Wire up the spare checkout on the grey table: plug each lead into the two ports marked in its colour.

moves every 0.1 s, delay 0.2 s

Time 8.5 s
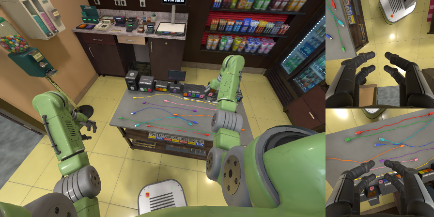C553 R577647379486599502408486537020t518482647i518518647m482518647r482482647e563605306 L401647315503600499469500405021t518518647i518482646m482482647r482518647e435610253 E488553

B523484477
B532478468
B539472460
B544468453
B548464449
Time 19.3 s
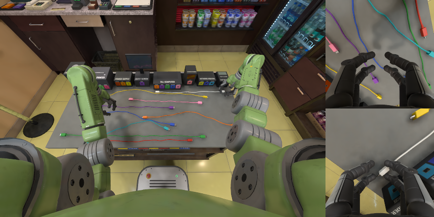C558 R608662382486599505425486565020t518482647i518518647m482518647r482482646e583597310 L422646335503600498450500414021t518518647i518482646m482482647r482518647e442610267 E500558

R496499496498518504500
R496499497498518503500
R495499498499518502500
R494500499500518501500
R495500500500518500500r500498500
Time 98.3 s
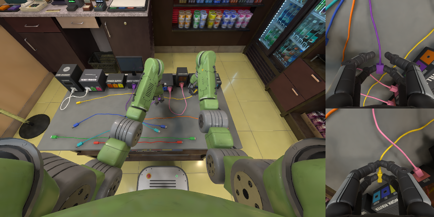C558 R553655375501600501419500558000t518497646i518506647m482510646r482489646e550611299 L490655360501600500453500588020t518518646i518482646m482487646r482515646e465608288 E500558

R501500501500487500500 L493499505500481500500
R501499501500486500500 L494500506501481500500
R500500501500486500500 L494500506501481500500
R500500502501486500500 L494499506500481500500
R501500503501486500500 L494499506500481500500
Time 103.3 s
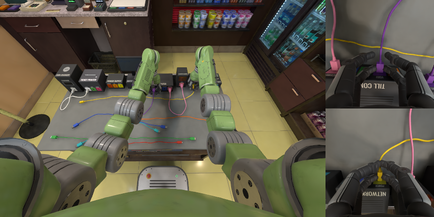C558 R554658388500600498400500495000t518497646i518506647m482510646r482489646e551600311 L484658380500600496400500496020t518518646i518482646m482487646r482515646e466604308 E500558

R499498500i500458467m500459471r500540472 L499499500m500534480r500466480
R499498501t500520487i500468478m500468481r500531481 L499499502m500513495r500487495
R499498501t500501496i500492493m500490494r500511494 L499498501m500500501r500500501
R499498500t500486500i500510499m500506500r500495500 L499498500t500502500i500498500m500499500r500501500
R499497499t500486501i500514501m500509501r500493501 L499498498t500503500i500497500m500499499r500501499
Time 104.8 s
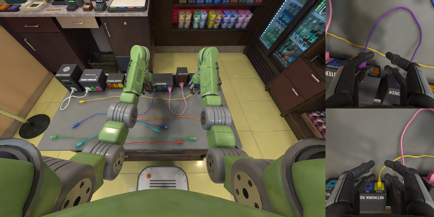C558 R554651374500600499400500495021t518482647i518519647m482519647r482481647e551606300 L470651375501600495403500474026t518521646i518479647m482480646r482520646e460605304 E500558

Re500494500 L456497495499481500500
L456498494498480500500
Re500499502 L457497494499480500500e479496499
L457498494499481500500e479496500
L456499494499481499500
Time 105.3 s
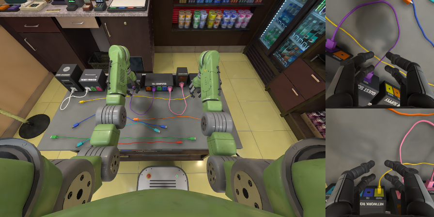C558 R554652369500600498400500495021t518482647i518519647m482519647r482482647e551607295 L448650373504600494418500442026t518521646i518479647m482480646r482521646e449606302 E500558

L456500495499481499500
L456500495499481500500
L456501495499481500500
L456500495500481499500
L456501494500480499500
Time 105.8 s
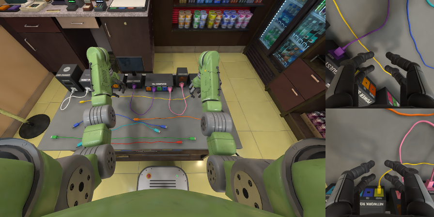C558 R554653369500600498400500495021t518482647i518519647m482519647r482482647e551608295 L425650371508600494443499418026t518521646i518479647m482480646r482521646e438606301 E500558

L456502495500480500500
L456503495500481500500
L455503495500481499500
L455503495500481499500
L455504495500481499500
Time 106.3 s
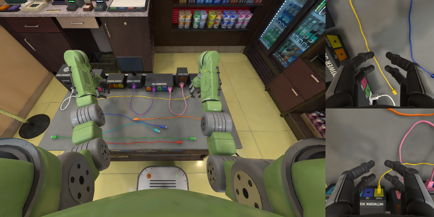C558 R554653369500600498400500495021t518482647i518519647m482519647r482482647e551608295 L402652369511599497475500403026t518521646i518479647m482480646r482521646e426606301 E500558

R501499499 L455504495500481500500
L455504495501481500500
L456503495501481500500
L458503495501482499500
L468502496501486500500
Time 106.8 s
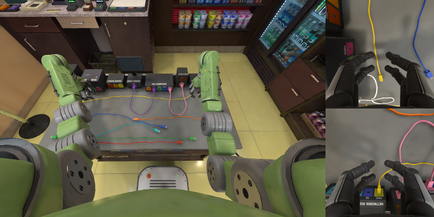C558 R555652369500600498400500495021t518482647i518519647m482519647r482482647e551608295 L378655367514599501509500400026t518521646i518479647m482480646r482521646e412604302 E500558

L480501497501491500500
L491500498500495501500
L496499498
L500499498
L500498498501500500500
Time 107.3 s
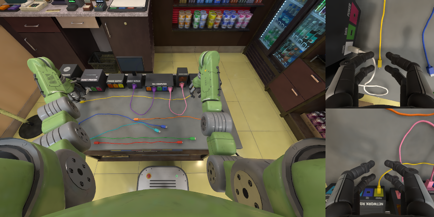C558 R555652369500600498400500495021t518482647i518519647m482519647r482482647e552608295 L365656366515599504528499404026t518521646i518479647m482480646r482521646e404597302 E500558

hold
hold
hold
L502499499
hold
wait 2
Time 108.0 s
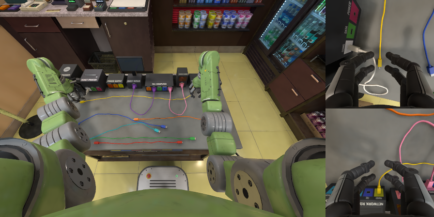C558 R555652369500600498400500495021t518482647i518519647m482519647r482482647e552608295 L365656366515599504528500404026t518521646i518479647m482480646r482521646e403598302 E500558

hold
L502498498
R502500499 L503498498
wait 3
L502503498505499502500t500496500i500505500m500504500r500496500
L502508497510499503500
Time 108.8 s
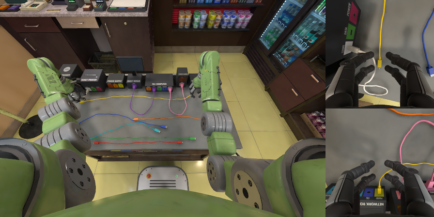C558 R555653369500600498400500495021t518482647i518519647m482519647r482482647e552608295 L365656366515599504528500404026t518521646i518479647m482480646r482521646e404598302 E500558

L503514495511500503500t500500501i500501500m500501500r500499500
R501499498 L502516496509500503500t500493497i500511496m500511496r500489496
L501515497506500502500t500498500i500501500m500501500r500499500
L500510498t500494498i500508498m500508498r500492498
L501504499t500490496i500515494m500514494r500486494
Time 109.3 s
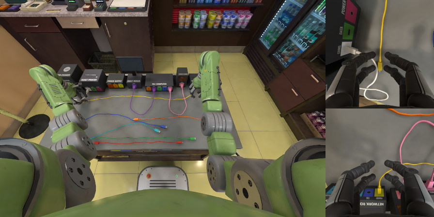C558 R555653369500600498400500495021t518482647i518519647m482519647r482482647e552608295 L366661366510598517528514405017t518517646i518484646m482484646r482516646e407611295 E500558

Lt500502501i500496501m500497501r500503501
Li500491504m500494503
Li500486505m500492504r500509504
Li500489503m500494503r500504502
Li500491502m500496502
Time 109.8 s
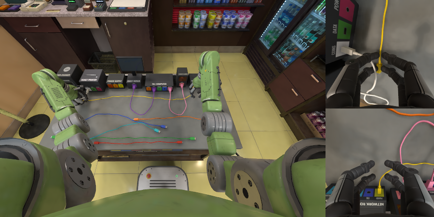C558 R555653369500600498400500495021t518482647i518519647m482519647r482482647e551608295 L366664366509598520528517405008t518514646i518489645m482487645r482513645e408613294 E500558

L501500499
L502499497m500500499
L502499495499500500500i500495501m500502499
L502499495495500499500
L502500496491500497500i500498500m500503499
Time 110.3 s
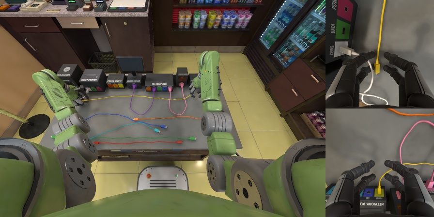C558 R555653369500600498400500495021t518482647i518519647m482519647r482482647e552608295 L366664365510598520528516405018t518516647i518482647m482480648r482517647e408614293 E500558

L501502498489500497500i500501499m500503499
L501503498490500497500i500503499m500503499
L501502498494500498500i500505499m500503499
Li500506499
Li500506499
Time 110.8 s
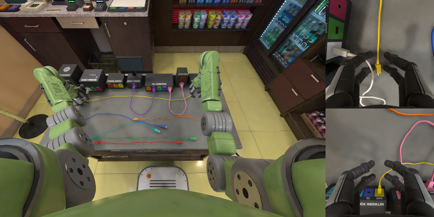C558 R555653369500600498400500495021t518482647i518519647m482519647r482482647e551608295 L366665364514599507528503404023t518516647i518477648m482482647r482517647e405605299 E500558

Li500506499m500502500
Li500505499
Lr500501500
Li500503499
hold
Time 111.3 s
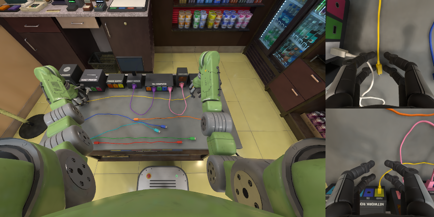C558 R555653369500600498400500495021t518482647i518519647m482519647r482482647e551608295 L366665364515599505528500404017t518516647i518484647m482485646r482515647e405604300 E500558

Lt500499500i500502500m500502500r500499500
L501501499498500506500t500495500i500504500m500505500r500496500
L501501499496500513500
L502500499496500513500t500495500i500504500m500505500r500495500
L501500498498500508500t500495500i500504501m500499500r500501500
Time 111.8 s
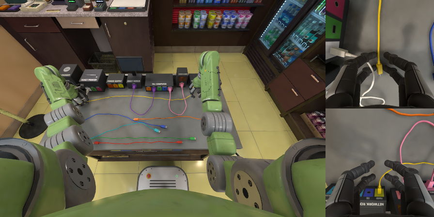C558 R555653369500600498400500495021t518482647i518519647m482519647r482482647e552608295 L366665364512599504528500404012t518515647i518487646m482486647r482515646e406605300 E500558

L501499498499500503500t500495500i500504500m500500499
Lt500495500i500505500m500500499
Lt500495500i500505500
Lt500495500i500505500
L501499499t500494499i500507499
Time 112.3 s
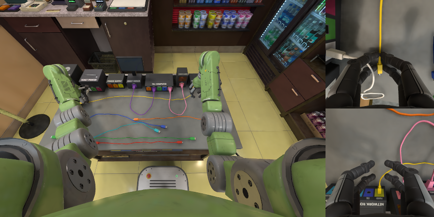C558 R555653369500600498400500495021t518482647i518519647m482519647r482482647e552608295 L366666363499600500528500404000t518507647i518492647m482487647r482515647e410608300 E500558

Lt500496498i500505498m500502499r500497499
Lt500483491i500523487m500521490r500478490
Lt500473483i500537474m500535479r500464479
Lt500468477i500544464m500542471r500458471
Lt500469478m500541471r500460472
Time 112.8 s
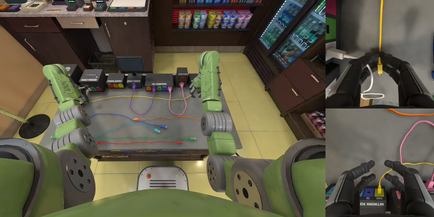C558 R555653369500600498400500495021t518482647i518519647m482519647r482482647e551608295 L366666363499600500528500404000t518505647i518493648m482488646r482513646e410608300 E500558

hold
Li500544465
hold
L502496499
L503491499500501500500
L508484501500505500500
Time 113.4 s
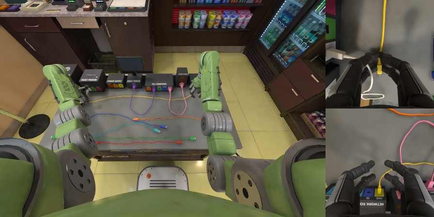C558 R555653369500600498400500495021t518482647i518519647m482519647r482482647e552608295 L366666363499600500528500404000t519503646i518494647m482489645r482511645e410608300 E500558

L515479501500511501500
L521480502500515501500
L524485503500518500500
L525490503500519500500
L525493503500519500500
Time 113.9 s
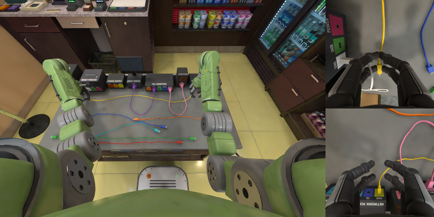C558 R555653369500600498400500495021t518482647i518519647m482519647r482482647e552608295 L372658364498600500512500401000t519503646i518494647m482489645r482511645e413609300 E500558

L525495503499519499500
L526496503499520499500
L526497503500520500500
L525497503500519500500
L525498503500519500500
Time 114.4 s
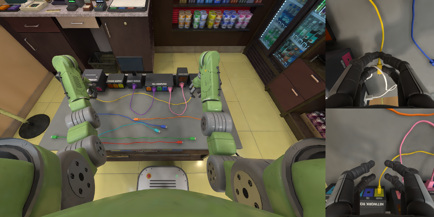C558 R555653369500600498400500495021t518482647i518519647m482519647r482482647e552608295 L385656367499600500477500403000t519503646i518494647m482489645r482511645e420610300 E500558

L526498504500520499500
L528498504500520499500
L530498504500520499500m500540472
L533498503500521499500
L536498504500521498500m500537473
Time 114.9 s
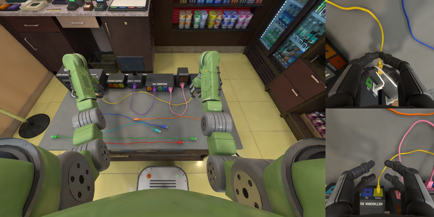C558 R556652369501600498400500495021t518482647i518519647m482519647r482482647e553608294 L395655369498600500446499416000t519503646i518494647m482492645r482513646e427611299 E500558

L538498504500521497500m500534475r500454469
L538497504500522497500m500529478r500450467
L537497505500522498500m500518488r500447464
L537497505500521498500m500509498r500451469
L541496504500521498500m500504501
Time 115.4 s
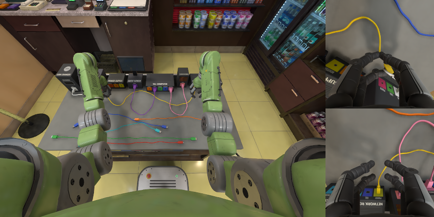C558 R556652369500600498400500495021t518482647i518519647m482519647r482482647e554608294 L406656371498600501420499440000t518504647i518494647m482514629r482520647e433611299 E500558

L544495504500521498500m500500505r500455472
L547494505501521499500
L506495497500499501500 B500500500
L502495495500493501500m500493507r500449471
hold
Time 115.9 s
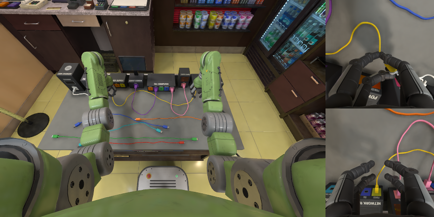C558 R558652369501600498400501495021t518482647i518519647m482519647r482482647e557608294 L415657373499600500406499467000t518504647i518494647m482528623r482523646e439610300 E500558

hold
hold
hold
L514495499
L514495499
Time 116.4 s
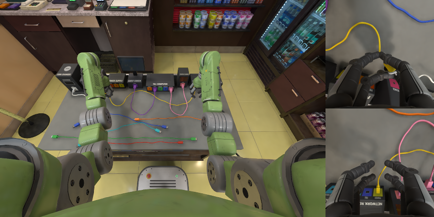C558 R556652369501600498400500495021t518482647i518519647m482519647r482482647e554608294 L409657373499600500408499460000t519503647i518494647m482524624r482519646e434610300 E500558

L513496500
L512497500500501500500
L511497499
L511496499
L510496499
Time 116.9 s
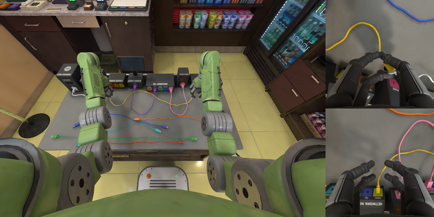C558 R556652369500600498400500495021t518482647i518519647m482519647r482482647e554608294 L408657373499600499408498460000t519503647i518494647m482524624r482518646e433610301 E500558

L510496500
L509497500
L509497499
L508498497501500500500
L507500495501498500500
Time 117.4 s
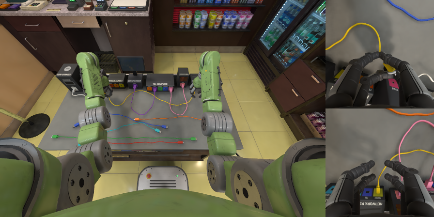C558 R556652369500600498400500495021t518482647i518519647m482519647r482482647e553608294 L407657373498600499408498460000t519503647i518494647m482523624r482517645e433610301 E500558

L504501492501497500500
L501503490500496500500r500455472
L498504490500496500500m500499505
L496505489501496500500
L494505489501496500500
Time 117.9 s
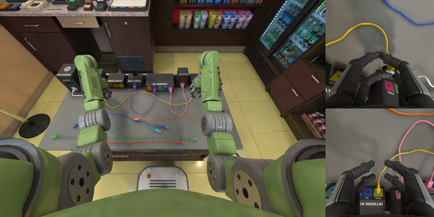C558 R556653369500600498400500495021t518482647i518519647m482519647r482482647e553608295 L405659370499600500410499456000t519503646i518494647m482520625r482514645e431612299 E500558

L493506488500495500500r500459473
L491505489500495500500
L491505490500495500500
L493504492
L495502495500498500500
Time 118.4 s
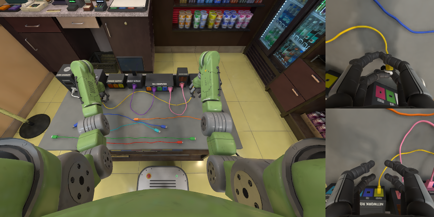C558 R555653369500600498400500495021t518482647i518519647m482519647r482482647e551608295 L400662365500600501414500450000t519503646i518494647m482517625r482510644e429615295 E500558

hold
hold
hold
hold
hold
